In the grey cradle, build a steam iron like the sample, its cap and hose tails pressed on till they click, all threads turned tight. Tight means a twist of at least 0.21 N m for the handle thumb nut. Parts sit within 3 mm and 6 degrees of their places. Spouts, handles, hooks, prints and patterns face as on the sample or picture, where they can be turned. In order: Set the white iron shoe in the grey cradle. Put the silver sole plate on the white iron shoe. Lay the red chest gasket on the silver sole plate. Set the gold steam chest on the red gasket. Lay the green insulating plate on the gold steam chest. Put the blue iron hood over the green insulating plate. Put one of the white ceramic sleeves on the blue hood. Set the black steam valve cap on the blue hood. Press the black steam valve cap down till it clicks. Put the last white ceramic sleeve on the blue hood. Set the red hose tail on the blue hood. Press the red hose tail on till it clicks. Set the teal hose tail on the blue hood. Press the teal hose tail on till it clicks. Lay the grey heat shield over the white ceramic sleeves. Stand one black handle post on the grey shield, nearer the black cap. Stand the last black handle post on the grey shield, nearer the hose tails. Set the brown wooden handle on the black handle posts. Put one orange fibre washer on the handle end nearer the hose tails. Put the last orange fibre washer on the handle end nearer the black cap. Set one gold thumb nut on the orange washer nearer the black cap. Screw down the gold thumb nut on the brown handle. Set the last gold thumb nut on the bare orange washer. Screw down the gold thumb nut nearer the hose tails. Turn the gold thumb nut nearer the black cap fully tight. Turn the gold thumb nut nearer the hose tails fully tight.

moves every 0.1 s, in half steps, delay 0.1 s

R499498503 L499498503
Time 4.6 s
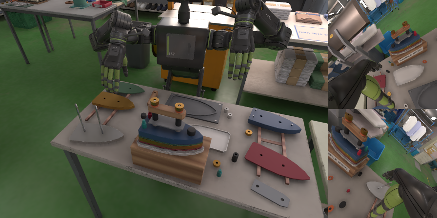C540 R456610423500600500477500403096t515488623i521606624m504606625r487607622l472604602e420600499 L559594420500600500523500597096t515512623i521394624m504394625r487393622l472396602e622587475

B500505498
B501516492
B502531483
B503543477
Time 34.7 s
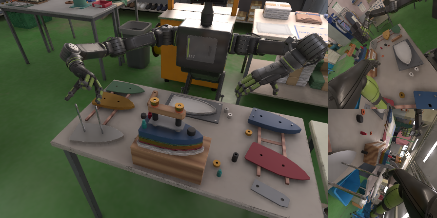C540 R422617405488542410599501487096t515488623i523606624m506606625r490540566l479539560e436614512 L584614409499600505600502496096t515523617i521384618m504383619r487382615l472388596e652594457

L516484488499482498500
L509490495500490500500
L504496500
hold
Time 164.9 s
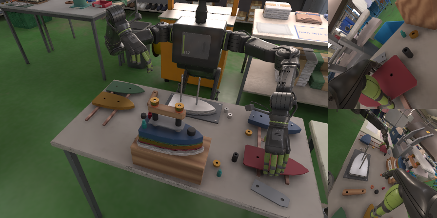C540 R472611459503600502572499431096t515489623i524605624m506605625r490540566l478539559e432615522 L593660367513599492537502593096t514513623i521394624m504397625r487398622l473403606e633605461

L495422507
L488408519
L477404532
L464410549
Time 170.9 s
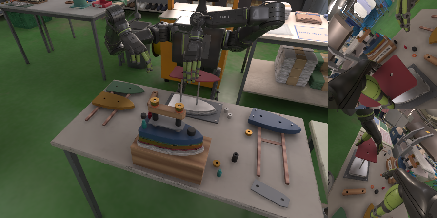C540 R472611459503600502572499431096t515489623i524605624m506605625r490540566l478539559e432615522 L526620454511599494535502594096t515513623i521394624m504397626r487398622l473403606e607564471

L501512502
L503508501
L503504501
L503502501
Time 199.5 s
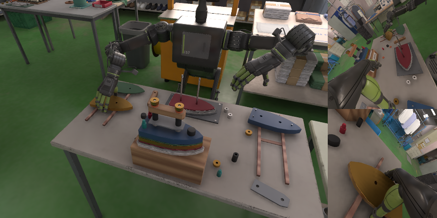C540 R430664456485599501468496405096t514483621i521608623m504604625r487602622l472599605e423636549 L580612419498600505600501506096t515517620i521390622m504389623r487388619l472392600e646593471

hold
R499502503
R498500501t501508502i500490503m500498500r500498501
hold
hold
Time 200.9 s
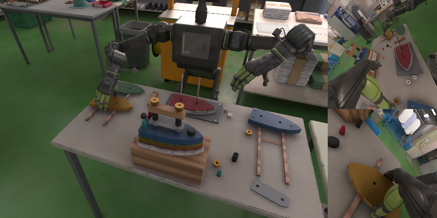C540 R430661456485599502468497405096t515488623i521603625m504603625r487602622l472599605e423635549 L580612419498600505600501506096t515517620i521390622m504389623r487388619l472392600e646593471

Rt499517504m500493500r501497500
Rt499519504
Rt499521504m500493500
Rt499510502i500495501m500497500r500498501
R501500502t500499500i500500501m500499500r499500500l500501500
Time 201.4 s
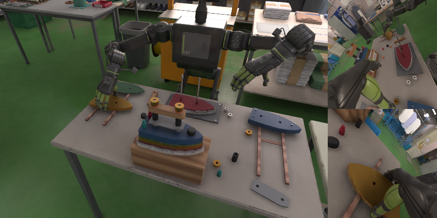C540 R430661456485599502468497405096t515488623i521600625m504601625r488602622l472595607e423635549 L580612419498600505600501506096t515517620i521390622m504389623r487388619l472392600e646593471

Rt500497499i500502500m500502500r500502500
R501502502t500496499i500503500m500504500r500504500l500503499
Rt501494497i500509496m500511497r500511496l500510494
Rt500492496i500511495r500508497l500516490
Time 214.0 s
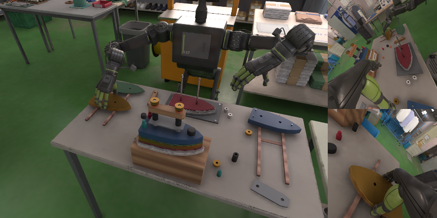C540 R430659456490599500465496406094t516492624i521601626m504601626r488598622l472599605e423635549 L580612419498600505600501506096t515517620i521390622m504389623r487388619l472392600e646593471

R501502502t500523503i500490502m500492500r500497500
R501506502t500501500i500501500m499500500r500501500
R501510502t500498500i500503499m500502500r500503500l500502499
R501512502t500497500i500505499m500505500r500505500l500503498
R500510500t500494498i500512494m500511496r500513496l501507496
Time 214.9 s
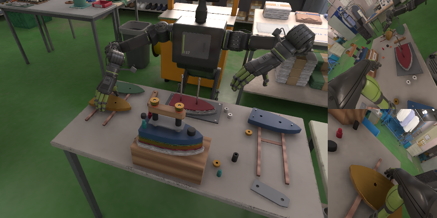C540 R430661456490600500465497406096t515477617i521616618m504614621r487615617l473608600e423636549 L580612419498600505600501506096t515517620i521390622m504389623r487388619l472392600e646593471

Rt501502502l499504497
Rt502502501
Rt499501500
hold
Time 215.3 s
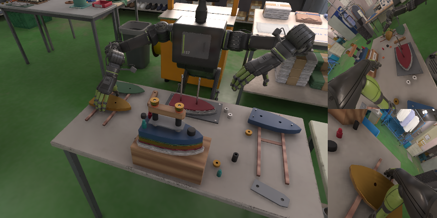C540 R430661456490600500465497406096t517479618i521614619m504614621r487615617l472610598e423636549 L580612419498600505600501506096t515517620i521390622m504389623r487388619l472392600e646593471

R500498500503502498500
R500498500505502497500t499500500
R500498500510502497500
R498498501511504496500
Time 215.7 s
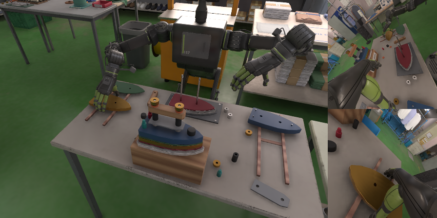C540 R430662456492600503464500407096t516479618i521614619m504614621r487615617l472611598e423636548 L580612419498600505600501506096t515517620i521390622m504389623r487388619l472392600e646593471

R500498500510504497500
R501498502505502497500
R499498503503500498500
hold
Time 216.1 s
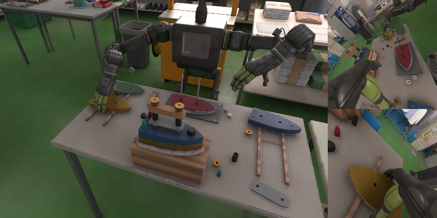C540 R430662456495599510462507408096t515479618i521614619m504614621r487615617l472611598e424635545 L580612419498600505600501506096t515517620i521390622m504389623r487388619l472392600e646593471

hold
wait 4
Rt500510505i500488506m500488504r500487505l500491506
Rt500511506
Rt500511505i500486504m500489503r500489504
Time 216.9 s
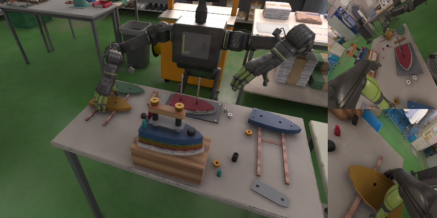C540 R430662456495599510462508408096t515484621i521609623m504608623r487609620l472606601e424635545 L580612419498600505600501506096t515517620i521390622m504389623r487388619l472392600e646593471

Rt500509502i500495501m500492501r500493501l500496502
Rt500504501i500499500m500498501l500497502
R501498502t500513503i500498501m500496501r500499500
Rt500522504i500491503m500493501r500497501
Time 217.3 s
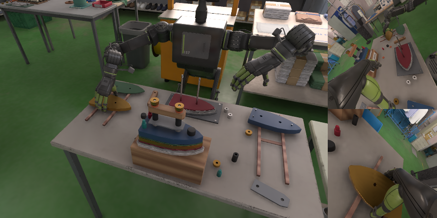C540 R430662456495599510462508408096t515488623i521604624m504602625r487602621l472599605e424635545 L580612419498600505600501506096t515517620i521390622m504389623r487388619l472392600e646593471

Rt500525504i500489503m500492501r500496501
Rt500529504i500484503m500487500l500497501
Rl500496502
Ri500486503
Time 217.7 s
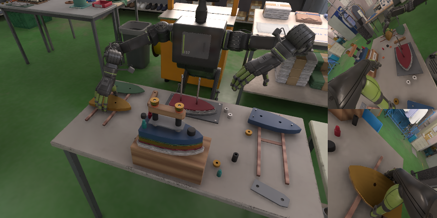C540 R430661456495599510462508408096t515489623i521601625m504601625r487602622l472597606e424635545 L580612419498600505600501506096t515517620i521390622m504389623r487388619l472392600e646593471

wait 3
R501498502
R501496502
hold
R501494502
R501490502
R501486502
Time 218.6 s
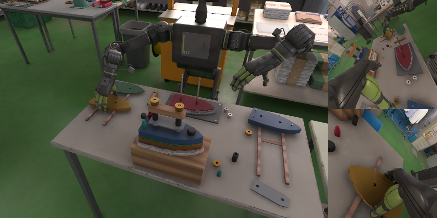C540 R430661456495599511462508408096t515489623i521602625m504601625r487602622l472595607e424635544 L580612419498600505600501506096t515517620i521390622m504389623r487388619l472392600e646593471

R501484502
R498482501
R498482501
R501484502
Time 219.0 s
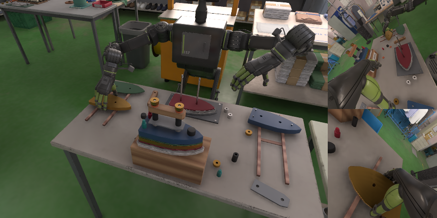C540 R430660456495599511462508408095t516490624i521600626m504601625r487601622l472595607e424634544 L580612419498600505600501506096t515517620i521390622m504389623r487388619l472392600e646593471

Rt499526504i499490502r501496501
R500504504t502516501i500490501m500492500r500498500l500498501
Rt502511500i500492500
hold
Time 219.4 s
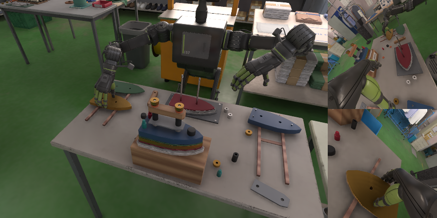C540 R430657456495599510462508408065t514512628i521592627m504592625r488597622l472594607e424633543 L580612419498600505600501506096t515517620i521390622m504389623r487388619l472392600e646593471

R500508504m500496500r500499500
Rt501500499i500497500m500497500l500499500
Rt501493499i500500499m500499500r500500499l500498501
R500506504t501490499i500502499m500501500r500501499
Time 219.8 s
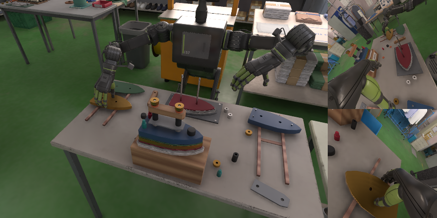C540 R430657456495599510462508408060t514514627i521590627m504590625r487596622l472592608e424633543 L580612419498600505600501506096t515517620i521390622m504389623r487388619l472392600e646593471

R500498504t501486499i500506499m500505500r500504499l500503499
R500488504t501481497i500513498m500513500r500509499l501507497
R499476503t500480496i500516497m500517499r500511499l500515492
R501470502t500485496i500512497m500514499r500510499
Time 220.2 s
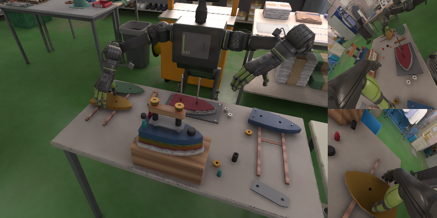C540 R430655456495599510462508408088t515497625i521600625m504599625r487603621l472597606e424633543 L580612419498600505600501506096t515517620i521390622m504389623r487388619l472392600e646593471

R501464502m500507498r500505499
R500458500
R500456500l499504497
R501458502
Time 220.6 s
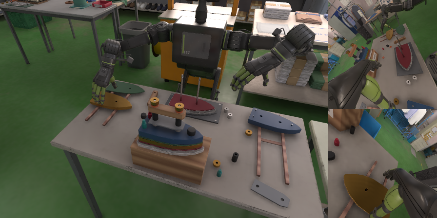C540 R430648456495599510462508408096t515485622i521609623m504609623r487610620l473604602e424630541 L580612419498600505600501506096t515517620i521390622m504389623r487388619l472392600e646593471

R501462502l499504497
R499470503
R499482503
hold
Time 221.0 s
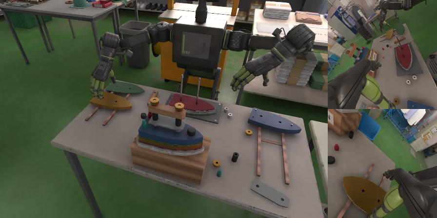C540 R430641456495599510462508408096t515485622i521609623m504609623r487610620l472605602e424627539 L580612419498600505600501506096t515517620i521390622m504389623r487388619l472392600e646593471

hold
Rl499502498
Rt518509502i501506497m500503500r500501500
Rt548539498i502518490m500515497r499507498l498505497
Rt560570481i504528481m500526493r498516494l496507495
Rt538590461i505527479m500537481r497523488l491515488
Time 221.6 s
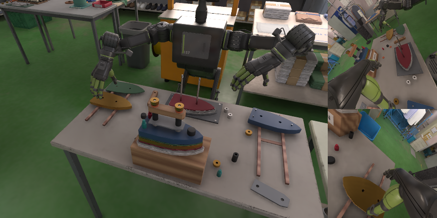C540 R430641456495599510462508408096t536496624i522616619m504614623r487612620l472606601e424627539 L580612419498600505600501506096t515517620i521390622m504389623r487388619l472392600e646593471

Rt495584455m500525486r497522486l490513487
R501496502t477553470m500516488r497514489l492510490
Rt478524487i500503496m500506494r498508492
Ri500502497r499506493l498503496
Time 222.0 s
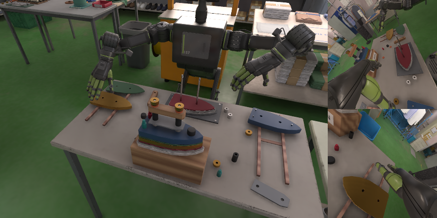C540 R430640456495599510462508408035t566597578i527642599m504650606r483638605l462619590e424627539 L580612419498600505600501506096t515517620i521390622m504389623r487388619l472392600e646593471

Rt496502499r500505494l500500499 B500499500
Ri500501498m501499500 B501490500
Ri500502497m500499500l499503496 B504476500
Rm500504495 B506462500
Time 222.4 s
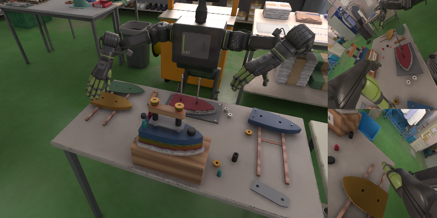C540 R430640456495599511462508408027t556604575i526642600m504650607r483644598l461619590e423627539 L579612420498600505600502506096t515517620i521390622m504389623r487388619l472392600e644593471

Ri500503497 B507455500
Rt500501500 B506458500
Ri501503497 B505470500
R513492499i501502497 B502487500
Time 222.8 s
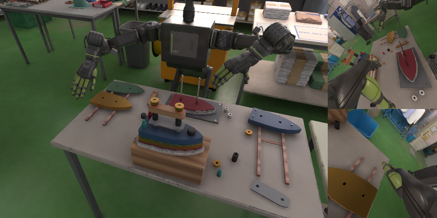C540 R410641460496599510462508408028t556603575i526643598m504650606r483645597l460620588e406627542 L559611423499600505600501506096t515517620i521390622m504389623r487388619l472392600e627593474

Rt501500500m500499500
Rt500500499
Rt500500499i500501498m500504495
Rt499500500i500501498m500506493
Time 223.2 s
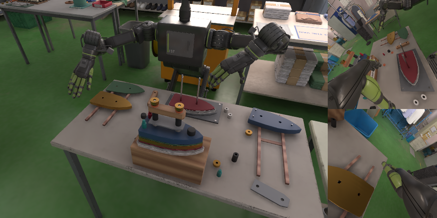C540 R410640460495599510462508408027t557603574i527643598m504648609r483645597l460621588e403627542 L559612423498600505600502507096t515517620i521390622m504389623r487388619l472392600e624594476

Rt498501501i500501498
hold
Rm500499500
hold
